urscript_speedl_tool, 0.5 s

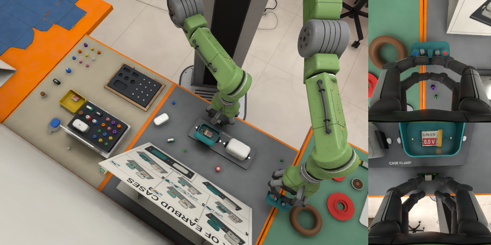R 137 833 337, 0 100 0, -85 0 53, 21, tips 18 -19 147, 18 18 146, -18 18 146, -18 -17 146. L 307 789 56, -17 95 -26, -85 0 53, 4, tips 19 11 131, 18 -10 131, -18 -6 130, -18 6 130. Base. Camera 853, 0 94 35, 100 0 0

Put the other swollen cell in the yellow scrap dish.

speedl(in_tool([0.021, 0.003, -0.081, 0.00, -0.13, 0.00]), a=5) # right
rq_move(212) # right
set_thumb([0.000, 0.000, 0.000]) # right
set_index([0.000, 0.000, 0.000]) # right
set_middle([0.000, 0.000, 0.000]) # right
set_ring([0.000, 0.000, 0.000]) # right
speedl(in_tool([0.000, 0.000, 0.000, 0.00, 0.00, 0.00]), a=5) # left
rq_move(255) # left
set_thumb([0.000, 0.000, 0.000]) # left
set_index([0.000, 0.000, 0.000]) # left
set_middle([0.000, 0.000, 0.000]) # left
set_ring([0.000, 0.000, 0.000]) # left
set_base([0.000, 0.000, 0.000])
